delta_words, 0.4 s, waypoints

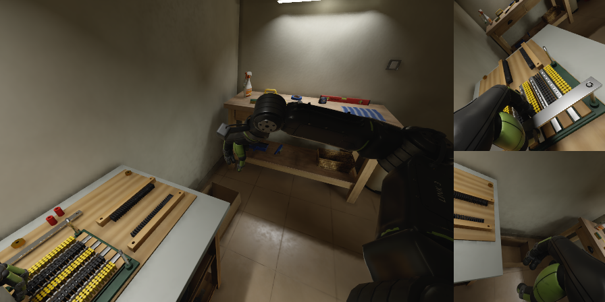R 26 328 438, 0 100 -1, -50 1 87, 30, tips 15 24 124, 24 69 125, 6 69 125, -10 40 66, -21 39 59. L -467 473 137, 3 100 -1, -43 0 -90, 16, tips 15 -31 124, 22 -62 125, 6 -62 125, -10 -43 56, -22 -42 51. Base. Camera 590, 0 54 84, 100 0 0

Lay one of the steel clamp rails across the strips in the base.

R right 0 open 1t501500500i500500500m500500500r500500500l500500500 L right 1 down 26 close 15t504468486i499518493m499514493r500500500l501500500 B500500500
